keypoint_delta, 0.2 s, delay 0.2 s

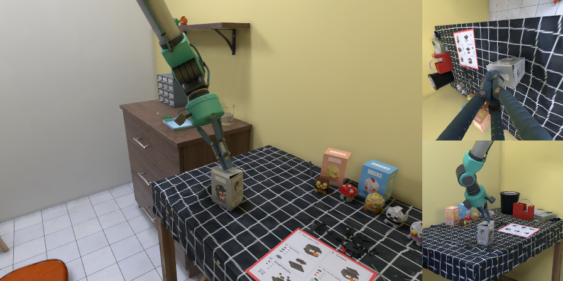R 43 333 643, 37 81 -45, -90 44 5, 2. Camera 464, 0 37 93, 100 1 0

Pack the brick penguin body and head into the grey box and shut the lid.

R498511498496503501504499500
